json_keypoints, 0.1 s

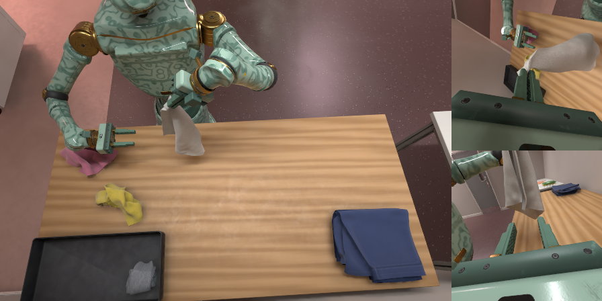R 442 -114 209, 5 100 -4, 100 -5 1, 40. L 467 95 463, -3 -71 -70, 2 70 -71, 3. Base. Camera 882 211 1108, -36 3 -93, 10 99 0
{"right": {"points": [436.1, -233.7, 214.5, 412.0, -112.5, 208.7, 471.9, -115.4, 209.5]}, "left": {"points": [471.3, 180.1, 547.5, 467.7, 102.9, 455.0, 467.2, 86.8, 471.2]}, "base": [0.0, 0.0, 0.000]}

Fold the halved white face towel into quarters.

{"right": {"points": [435.9, -233.9, 214.3, 411.8, -112.8, 208.7, 471.7, -115.6, 209.4]}, "left": {"points": [471.0, 179.9, 547.7, 467.4, 101.8, 456.1, 467.0, 87.7, 470.3]}, "base": [0.1, 0.1, 0.000]}
